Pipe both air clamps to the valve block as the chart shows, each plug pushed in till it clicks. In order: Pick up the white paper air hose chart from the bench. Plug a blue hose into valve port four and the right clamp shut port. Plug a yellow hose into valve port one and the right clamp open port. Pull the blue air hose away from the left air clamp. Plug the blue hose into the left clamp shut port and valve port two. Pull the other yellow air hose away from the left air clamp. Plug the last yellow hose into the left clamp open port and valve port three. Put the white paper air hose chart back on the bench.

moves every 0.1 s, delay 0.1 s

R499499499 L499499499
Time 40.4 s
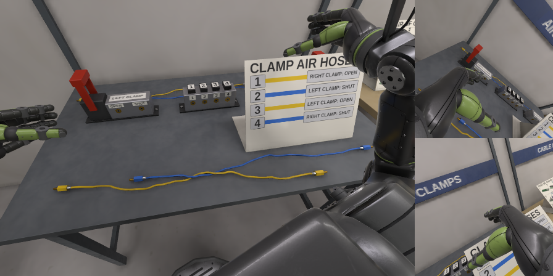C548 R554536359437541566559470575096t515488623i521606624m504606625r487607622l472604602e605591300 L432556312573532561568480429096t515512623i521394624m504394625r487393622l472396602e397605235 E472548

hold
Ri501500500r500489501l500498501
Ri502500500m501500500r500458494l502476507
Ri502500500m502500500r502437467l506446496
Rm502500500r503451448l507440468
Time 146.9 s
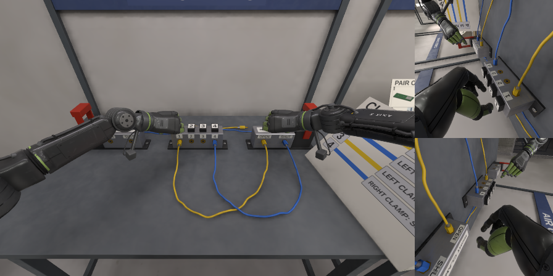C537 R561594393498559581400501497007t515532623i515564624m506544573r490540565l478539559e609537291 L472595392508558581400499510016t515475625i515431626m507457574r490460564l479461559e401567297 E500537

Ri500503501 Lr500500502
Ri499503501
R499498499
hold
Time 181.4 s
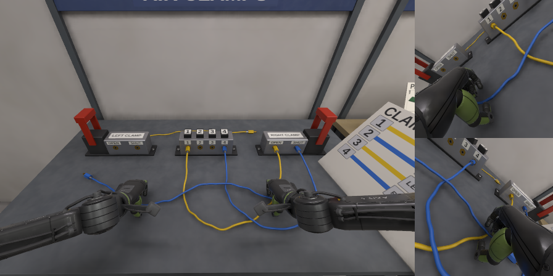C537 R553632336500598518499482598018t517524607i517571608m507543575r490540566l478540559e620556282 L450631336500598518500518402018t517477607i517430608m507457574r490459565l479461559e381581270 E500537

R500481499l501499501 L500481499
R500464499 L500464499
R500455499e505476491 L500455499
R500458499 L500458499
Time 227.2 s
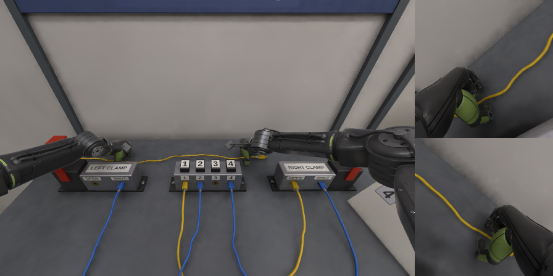C537 R539633388499600507494493600015t517526606i517568608m506543575r490540567l478539559e586553307 L419633386501600507494507400014t517474606i517432608m506457574r490460566l479461560e391563290 E500537

R501502499 L501502499
R500503499 L501503499
R501503499 L500503499
R501503500t500500501 L500504500
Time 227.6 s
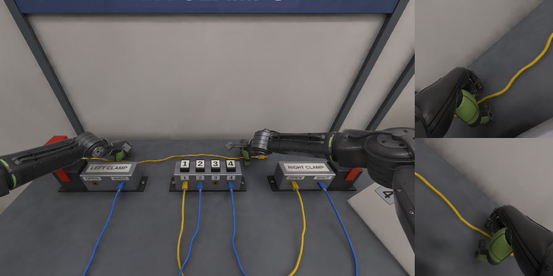C537 R539634388499600507494493600015t517526605i517568608m506543575r490540567l478539559e586554308 L419634386501600507494507400014t517474606i517432608m506457574r490460566l479461560e391563290 E500537

R501503500t501504501i501495500 Lt501496501i501505500
hold
Ri501495500 Li500505500
Ri500495500 Lt500498501i500505500
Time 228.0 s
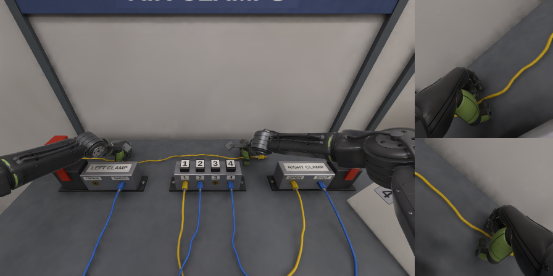C537 R539634389499600507494493600010t517529605i518564608m506543575r490540567l478539559e586554308 L419634387501600507494507400009t517471606i518436608m506457574r490460566l479461560e392563291 E500537

Rt500501501i500495500 Lt500498501i500505500
R501503500t500502501i500495500 Lt500498501i501505500
Rt500503501i500495500 Lt500497501i500505500
Rt500503501i500495500 Lt500497501i500505500
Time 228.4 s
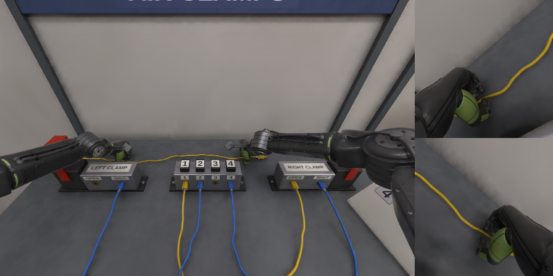C537 R539634389499600507494493600005t517532605i518559608m506543575r490540567l478539559e586554308 L419634387501600507494507400003t517468605i518442608m506457574r490460566l479461560e392563291 E500537

R501503499t500503501i500495500 Lt500497501i500505500
Rt500503501i500495500 Lt500497501i500505500
Rt500503501i500495500 L501504498t500497501i500505500
Rt501503501i501496500 Lt500497501
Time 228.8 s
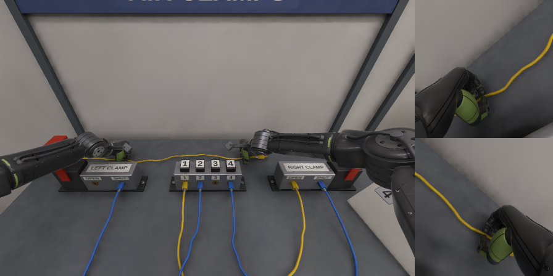C537 R539634389499600507494493600000t517535606i519554608m506543575r490540567l478539559e586554308 L419634387501600508494508400000t517464606i519447608m506457574r490460566l479461560e392563291 E500537

R501504499t501499501i501495499 Lt500502501i501505499
Lt501500500i501503499
Rt500503499i500496498m500500499r500500499 Lt501495498i501506496m500500498r500499498l500500498
Rt501508497i501494496m500500497r500500497l501500498 L501504497499500501500t501491496i502509494m500500497r500500497
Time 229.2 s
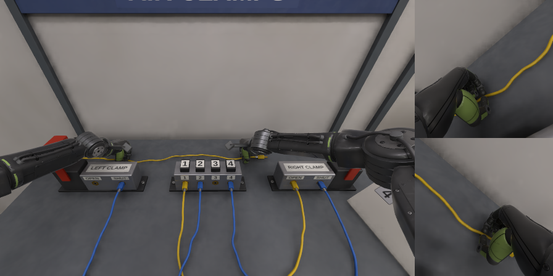C537 R539634389499600508494492600000t517535606i519552608m506543575r490540566l478539559e586554308 L419634387501600508494508401000t518464606i519448608m506457574r490460566l479461559e392563291 E500537

Rt501511495i502491494 Lt501491496m500500497r500500497l501500497
Rm500500497r500500497l501500497 Lm500500497r500500497
Rt501510496m500500497r500500497 Lm500500497r500500497l501499498
Rm500500497r500500497l501500498 Lm500500497r500500497l500500498
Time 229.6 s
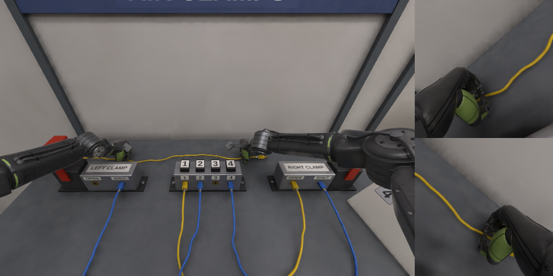C537 R539634389499600508494492600000t517536605i519552607m506544571r490540563l479539557e586554308 L419634387501600507494508400000t517464605i519448608m506456570r490460562l479461556e392563291 E500537

Rm500500497r500500497l500500498 Lm500500497r500500497l500500498
R501502498m500500497r500500497l500500498 Lm500500497l500500498
R501498498m500500497l500500498 L500499498m500500497r500499497l500499498
R501493498m500500497r500501497l500501498 L500493498m500500497l500499498
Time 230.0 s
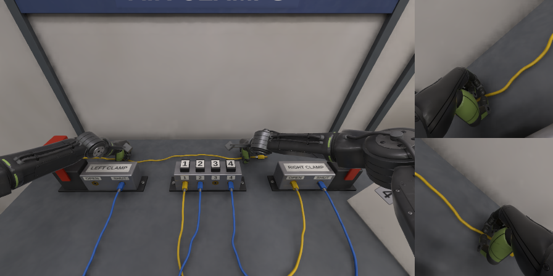C537 R539634389499600507494493600000t517536606i519552608m506544567r490540559l479539554e586554308 L419634387501600507494507400000t517464605i519448608m506456566r490460559l479460553e392563291 E500537

R501488499m500500497l500501498 L500488498m500499498l500499498
R501482499 L501481498501500500500t501491496i502510494r499499499
R501470496504500500500m500501498r500501499l500501499 L501468496504499500500m500499499l500499499
R501456494508500500500e513475492 L502455494508499500500t501490496r500499499
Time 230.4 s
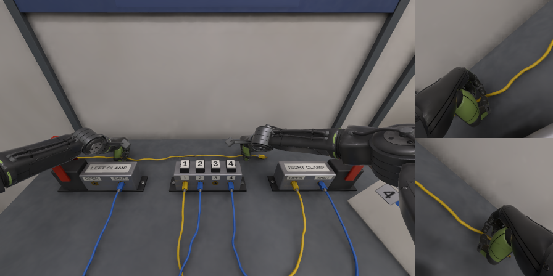C537 R539628388499600508494492600000t517536606i519552608m506544564r490541557l479540552e587552306 L419628386500600508494508400000t517464606i519448608m506455563r490459557l478459551e391561289 E500537

R501449492509501500500m500501499r499501499l500501499 L501449492509499500500t501490495r500498499
R501448491509501500500r499501499 L501448491509499499500i502510493
R501450490509501500500r499502499 L502450491509499499500e488487484
R501450489509501500500 L503450491509499500500e489487484
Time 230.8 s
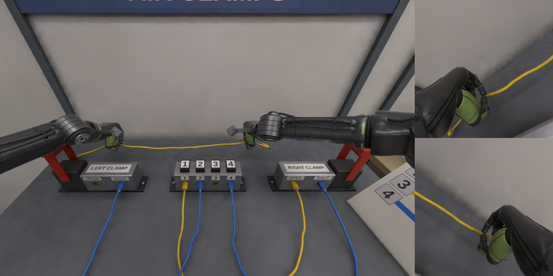C537 R539608386500598521495479598000t517536606i519552608m506545563r490542556l478542551e594542302 L419608384501598521496521402000t517463606i519448609m506455563r490457556l478458551e384556282 E500537

R501451487508501500500r500501500 L503450489509499500500e491487486
R502451486508501501500 L502450487508499500500
R501450485508501501500e511480485 L502450486508499500500
R501450484508501500500e509479485 L503450485508499500500
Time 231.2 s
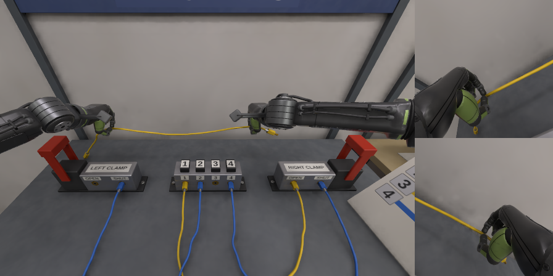C537 R540586381499594534497466594000t517536606i519552608m506545563r490543556l478542551e600533296 L419586380500594534497534406000t517463606i519448609m507455563r490457556l478458551e379550275 E500537

R501452484508501500500e508480485 L503451486508499500500
R502452484508501500500 L503451486508499500500
R502452485508501500500 L503451486508499499500
R502451484508501500500 L502451486508499500500
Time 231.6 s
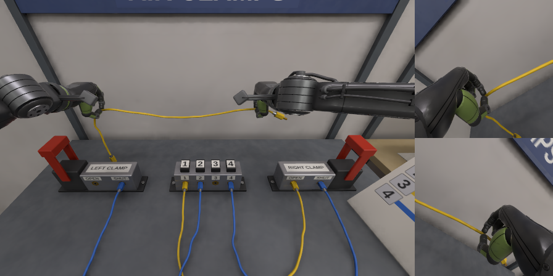C537 R540563375500588547498453588000t517536606i519552608m506545563r490543556l478542551e605523288 L420563374500588547499547412000t517463606i519448609m507455563r490457556l478458551e376546268 E500537

R502451484508501500500e505484485 L503451486508499500500
R501454485508501501500e503483485 L503454486508499500500
R501472490 L502471491505500500500
R501490496501500500500 L501490497
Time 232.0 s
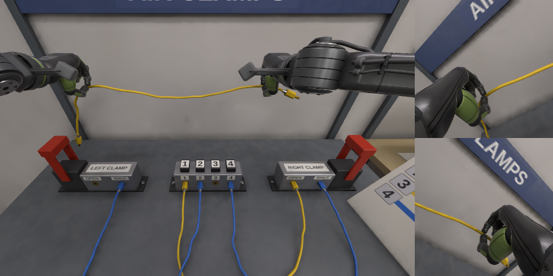C537 R540546370500583555500445583000t517536606i519552608m506545563r490543556l478542551e607518283 L421546370499583555501555417000t517463606i519448609m507455563r490457556l478458551e375543266 E500537

hold
hold
hold
R501499498501500500500
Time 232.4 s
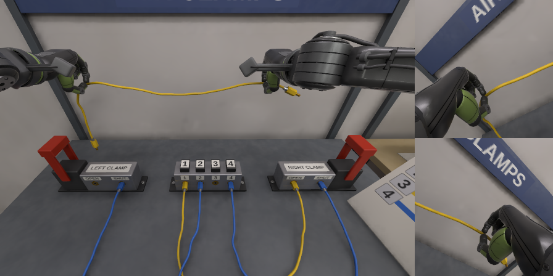C537 R540545370500583555499445583000t517536606i519552608m506545563r490543556l478542551e607517282 L421545370500583555500555417000t517463606i519448609m507455563r490457556l478458551e375543265 E500537

L501497497
L501498497
R501499499
hold
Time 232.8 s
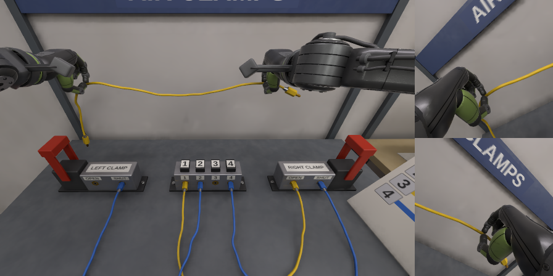C537 R540545370500583556499444583000t517536606i519552608m506545563r490543556l478542551e607517282 L421545369500583555500555417000t517463606i519448609m507455563r490457556l478458551e375543265 E500537

hold
hold
hold
hold
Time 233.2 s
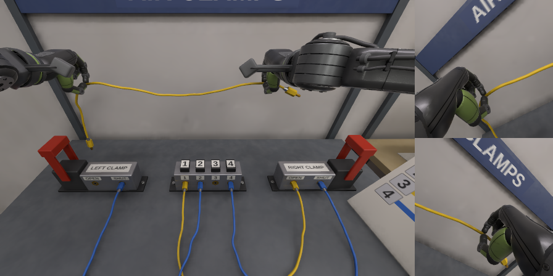C537 R540545370500583556499444583000t517536606i519552608m506545563r490543556l478542551e607517282 L421545369500583555500555417000t517463606i519448609m507455563r490457556l478458551e375543265 E500537

hold
hold
hold
hold
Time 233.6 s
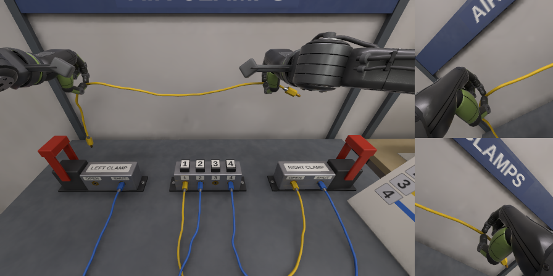C537 R540545370500583556499444583000t517536606i519552608m506545563r490543556l478542551e607517282 L421545369500583555500555417000t517463606i519448609m507455563r490457556l478458551e375543265 E500537

hold
hold
hold
hold
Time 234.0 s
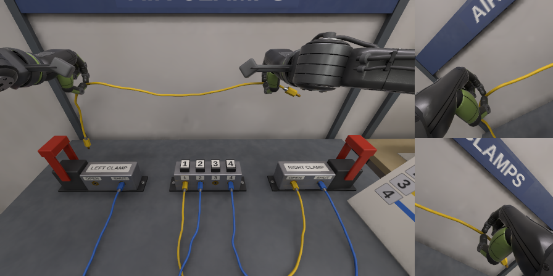C537 R540545370500583556499444583000t517536606i519552608m506545563r490543556l478542551e607517282 L421545369500583555500555417000t517463606i519448609m507455563r490457556l478458551e375543265 E500537

hold
hold
hold
hold
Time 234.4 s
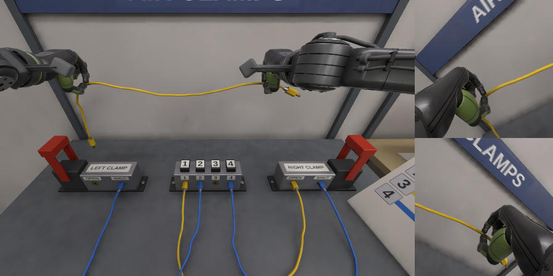C537 R540545370500583556499444583000t517536606i519552608m506545563r490543556l478542551e607517282 L421545369500583555500555417000t517463606i519448609m507455563r490457556l478458551e375543265 E500537

hold
hold
hold
hold
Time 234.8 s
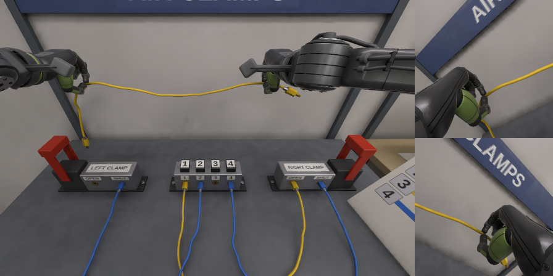C537 R540545370500583556499444583000t517536606i519552608m506545563r490543556l478542551e607517282 L421545369500583555500555417000t517463606i519448609m507455563r490457556l478458551e375543265 E500537

hold
hold
hold
hold
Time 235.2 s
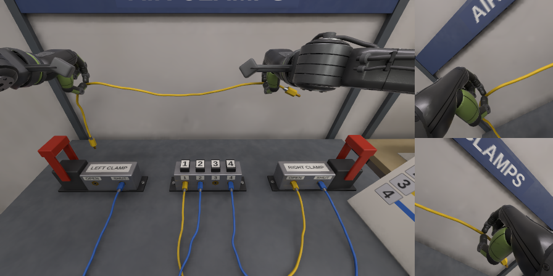C537 R540545370500583556499444583000t517536606i519552608m506545563r490543556l478542551e607517282 L421545369500583555500555417000t517463606i519448609m507455563r490457556l478458551e375543265 E500537

hold
hold
B498500500
B489500500
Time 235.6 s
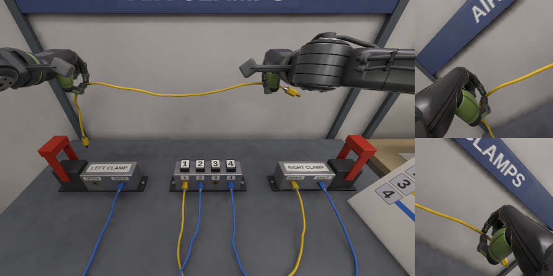C537 R540545370500583556499444583000t517536606i519552608m506545563r490543556l478542551e607517282 L421545369500583555500555417000t517463606i519448609m507455563r490457556l478458551e375543265 E500537

B475499500
B460499500
B449498499
B442498499
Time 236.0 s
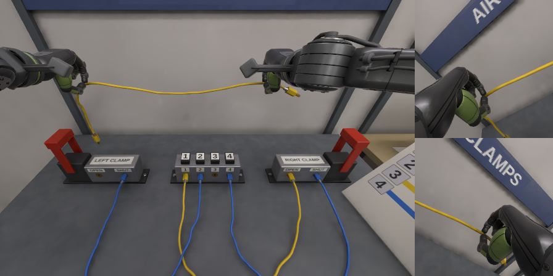C538 R540546368500583556499444583000t517536606i519552608m506545563r490543556l478542551e607517282 L421545368500583555500555417000t517463606i519448609m507455563r490457556l478458551e375543265 E500537

B439498500
L501501503 B443499500
B450499499
B460499499
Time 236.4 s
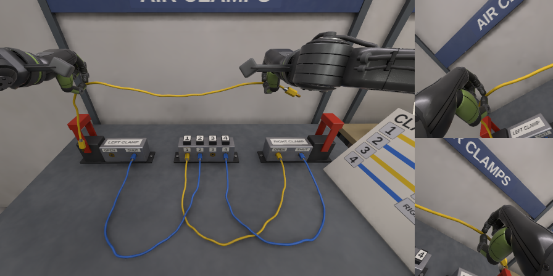C537 R540545370500583556499444583000t517536606i519552608m506545563r490543556l478542551e607517287 L421544370500583556500556417000t517463606i519448609m507455563r490457556l478458551e375543269 E500537

B474499500
B488500500
hold
hold
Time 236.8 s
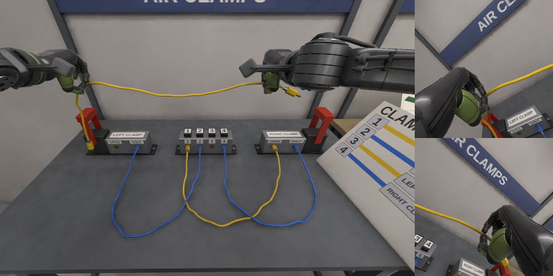C537 R540545370500583556499444583000t517536606i519552608m506545563r490543556l478542551e607518284 L421544370500583556500556417000t517463606i519448609m507455563r490457556l478458551e375543267 E500537

hold
hold
hold
hold
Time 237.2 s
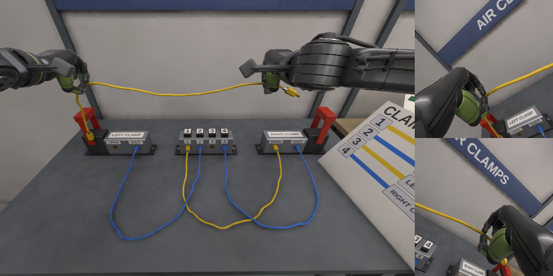C537 R540545370500583556499444583000t517536606i519552608m506545563r490543556l478542551e607517282 L421545369500583555500555417000t517463606i519448609m507455563r490457556l478458551e375543265 E500537

hold
hold
hold
hold
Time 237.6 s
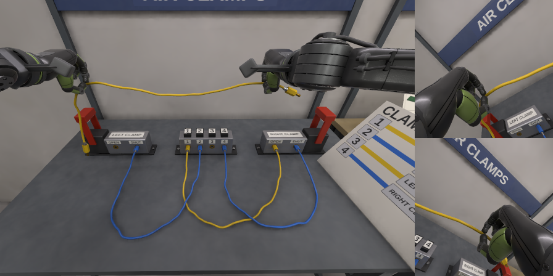C537 R540545370500583556499444583000t517536606i519552608m506545563r490543556l478542551e607517282 L421545369500583555500555417000t517463606i519448609m507455563r490457556l478458551e375543265 E500537

hold
hold
hold
hold
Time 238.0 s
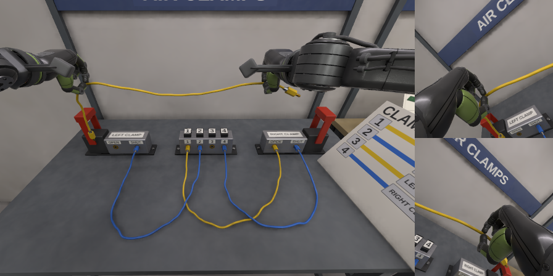C537 R540545370500583556499444583000t517536606i519552608m506545563r490543556l478542551e607517282 L421545369500583555500555417000t517463606i519448609m507455563r490457556l478458551e375543265 E500537

hold
hold
hold
hold
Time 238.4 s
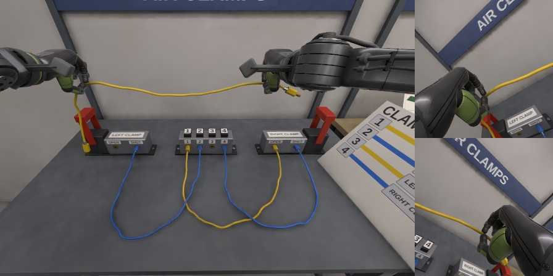C537 R540545370500583556499444583000t517536606i519552608m506545563r490543556l478542551e607517282 L421545369500583555500555417000t517463606i519448609m507455563r490457556l478458551e375543265 E500537

hold
hold
hold
hold
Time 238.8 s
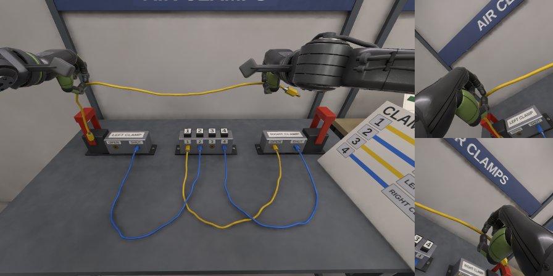C537 R540545370500583556499444583000t517536606i519552608m506545563r490543556l478542551e607517282 L421545369500583555500555417000t517463606i519448609m507455563r490457556l478458551e375543265 E500537

hold
hold
hold
hold
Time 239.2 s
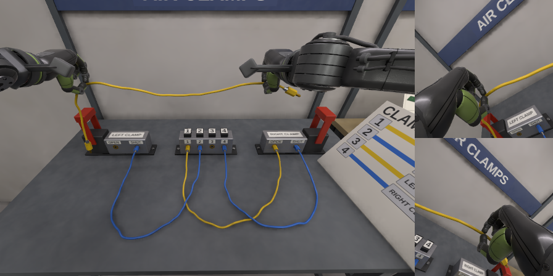C537 R540545370500583556499444583000t517536606i519552608m506545563r490543556l478542551e607517282 L421545369500583555500555417000t517463606i519448609m507455563r490457556l478458551e375543265 E500537

hold
hold
hold
hold
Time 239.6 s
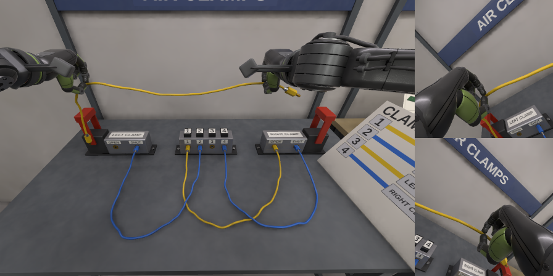C537 R540545370500583556499444583000t517536606i519552608m506545563r490543556l478542551e607517282 L421545369500583555500555417000t517463606i519448609m507455563r490457556l478458551e375543265 E500537

hold
hold
hold
hold
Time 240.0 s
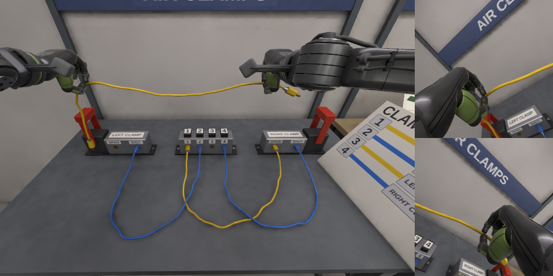C537 R540545370500583556499444583000t517536606i519552608m506545563r490543556l478542551e607517282 L421545369500583555500555417000t517463606i519448609m507455563r490457556l478458551e375543265 E500537

hold
hold
hold
hold
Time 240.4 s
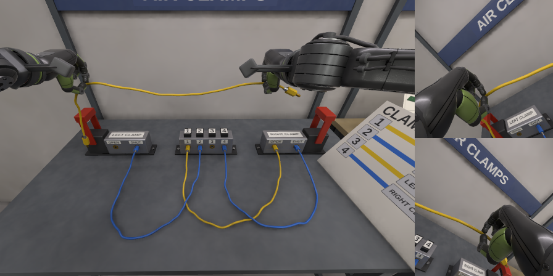C537 R540545370500583556499444583000t517536606i519552608m506545563r490543556l478542551e607517282 L421545369500583555500555417000t517463606i519448609m507455563r490457556l478458551e375543265 E500537

hold
hold
hold
R501521498497500500500 L501521498497500500500
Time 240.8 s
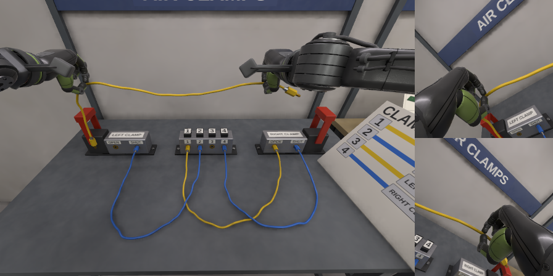C537 R540545370500583556499444583000t517536606i519552608m506545563r490543556l478542551e607517282 L421545369500583555500555417000t517463606i519448609m507455563r490457556l478458551e375543265 E500537

R500543497494500500500 L501543497494500500500
R500554498493500500500e501517511 L501554498493500500500
R501553498493500500500e500516510 L501553497493500500500
R502552496494500500500e502518509 L504552495493500500500
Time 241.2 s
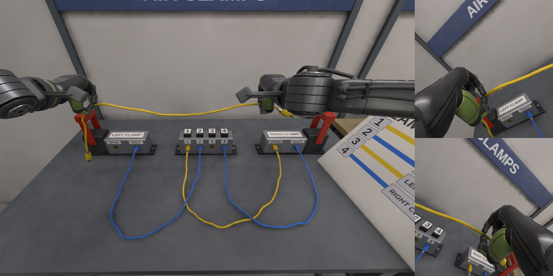C537 R540563369500587549499451587000t517536606i519552608m506545563r490543556l478542551e608522285 L421563369500587548500548413000t517463606i519448609m507455563r490457556l478458551e374547264 E500537

R505551493494499501500e504520507 L507551493494500500500
R511549490494500501500e508521503 L512549490494500500500
R517548488494500500500e511521499 L518548487494500500500
R523547485495500500500e516522493 L524546484495500500500
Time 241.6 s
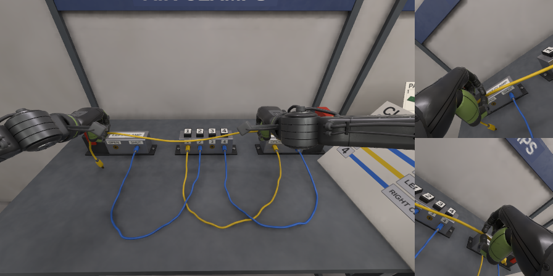C537 R543586365500591541500459591000t517536606i519552608m506545563r490543556l478542551e609531288 L425586365500592540500540408000t517463606i519448609m507455563r490457556l478458551e374552264 E500537

R526542483496500500500e519522488 L527542483496500500500
R528541481496500500500e519522485 L529541481496500500500
R528541481495500500500e518520484 L528540481496500500500
R524541481495500500500e518524484 L526539481495500500500
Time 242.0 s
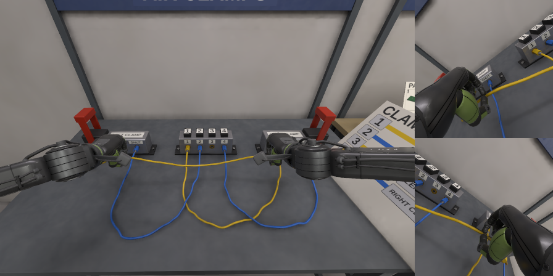C537 R554604358500594535500465594000t517536606i519552608m506545563r490543556l478542551e617540284 L436605357500594534501534406000t517463606i519448609m507455563r490457556l478458551e376556269 E500537

R518539481495500500500e515526486 L523537482494500500500
R511537481493500499500e506520494 L518535483493500500500
R504534482492500499500e500512501 L515533483493500500500
R498532482492500500500e497510505 L513531483493500500500
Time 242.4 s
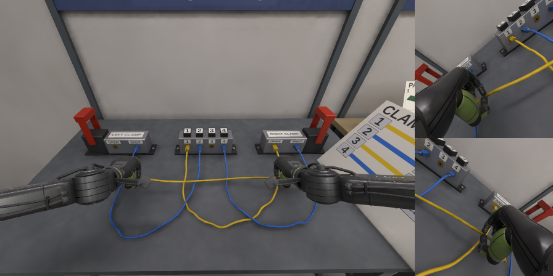C537 R560621350500597526499474597000t517536606i519552608m506545563r490543556l478542551e622549278 L445621350500597525501525403000t517463606i519448609m507455563r490457556l478458551e379562275 E500537

R496530484493500500500e496508507 L512528484493500500500
R498519490496500500500t501505497i501497496m500500502r500499502l500499501 L507518490495500500500t501495497i501503496m500500502r500501502l500501501
R499505496t500495500i499509499m500499504r500499503l501498505 Lt500505500i499491499m500501507r500501503l501501503
Rt500489502i498516500m500499509r500498508l500499505 Lt500512501i498483499m500500507r500502508l501503506
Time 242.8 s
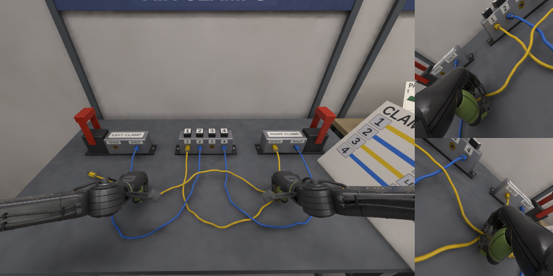C537 R559632345500598518499482598000t517536605i519553607m506545564r490543557l478541551e621553280 L449631344500598517501517402000t517463606i519447608m507455564r490458557l478459552e382566278 E500537

Rt500487501i498517500m500499505r500498507l501499507 Lt500514502i498483500m500501508r500501505l501502507
R500499499t500489501i499510501m500500506 Lt500509501i499490500
Rt499495500m500500504r500500502l501499503 Lt500503499m500501504r500500502l500500502
Rt500499500r500500502 Ll500500501
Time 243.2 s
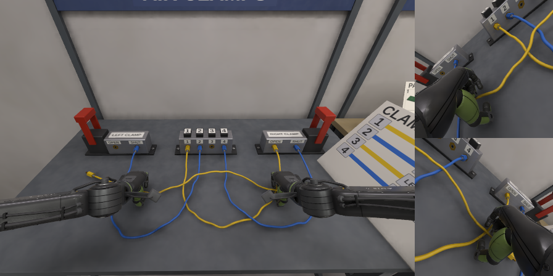C537 R559632345500598518499482598019t517523607i517571608m506544572r490540565l479539559e621553280 L449631344500599517501517401018t517477607i517430607m507457573r490459563l479461559e382566279 E500537

Rt500501500i500499500 Lr500500502
Lr500500502
hold
Lr500501501
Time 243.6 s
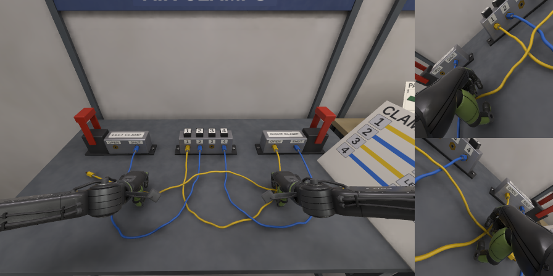C537 R559632345500598518499482598019t517523607i517570608m506544574r490540566l479539560e621553280 L449631344500599517501517401018t517477606i517430607m507457574r490459566l479461559e382566278 E500537

R500496499 L500496499
R500481499 L500481499
R500464499 L500464499e495483497
R500455499 L500456498e497480498
R500458499 L500459498e497480498
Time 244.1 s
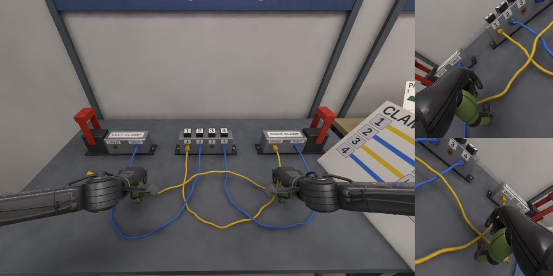C537 R559624344500598518499482598019t517523607i517570608m506544574r490540566l479539560e622550278 L449623344500598517501517402018t517477606i517430607m507457574r490460566l479461559e381563277 E500537

R499473499 L500473499e499488499
hold
R500499500
hold
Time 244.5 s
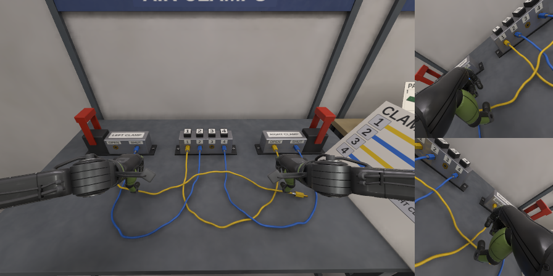C537 R559613345500598518499482598019t517523607i517570608m506544574r490540566l479539560e623545276 L449612344500599517501517401018t517477606i517430607m507457574r490460566l479461559e380558277 E500537

hold
hold
R499498499 L499499500
hold
